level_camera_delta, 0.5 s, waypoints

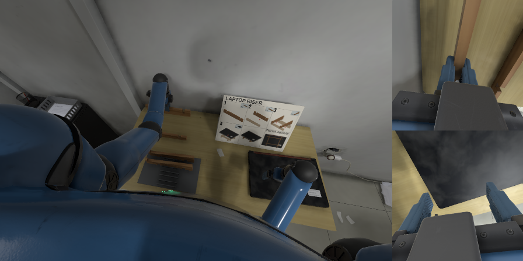R 381 722 153, 6 99 9, 96 -4 -29, 94. L -185 746 609, 0 100 -1, -18 -1 -98, 14. Base. Camera 1603, 0 86 51, 100 0 0

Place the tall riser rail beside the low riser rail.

R500500499 L501542500501500500486 B500500500
